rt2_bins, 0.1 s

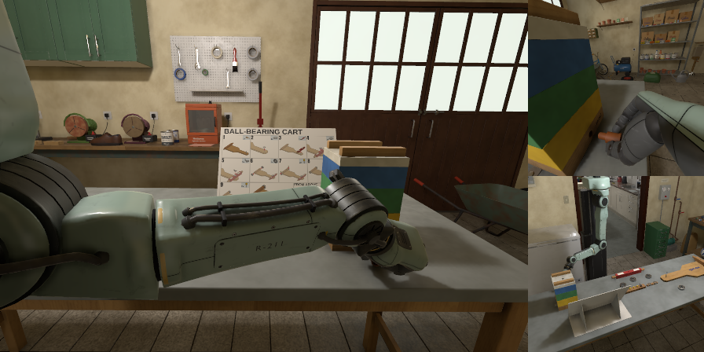R 323 -487 32, 63 -7 -78, -11 -99 -1, 7, tips 20 39 148, 21 76 150, 8 54 76, -13 52 67. Camera -97 -208 325, 96 -9 -26, -9 -100 1

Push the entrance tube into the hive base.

0 131 127 127 128 128 128 255 128 128 128 128 128 128 128 128 128 128 128 128
